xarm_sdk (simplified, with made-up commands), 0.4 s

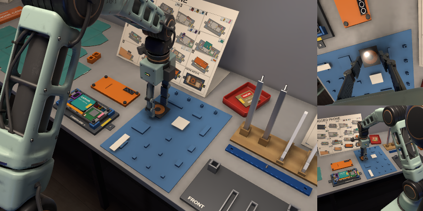R 550 -53 36, 0 0 -100, 96 -29 0, 55. Base. Camera -87 -291 671, 68 25 -68, 36 -93 1
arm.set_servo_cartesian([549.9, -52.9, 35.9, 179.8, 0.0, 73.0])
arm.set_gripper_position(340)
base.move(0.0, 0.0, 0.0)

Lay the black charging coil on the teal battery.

arm.set_servo_cartesian([535.5, -11.2, 76.3, 180.2, -0.6, 73.0])
arm.set_gripper_position(311)
base.move(0.0, 0.1, 0.0)
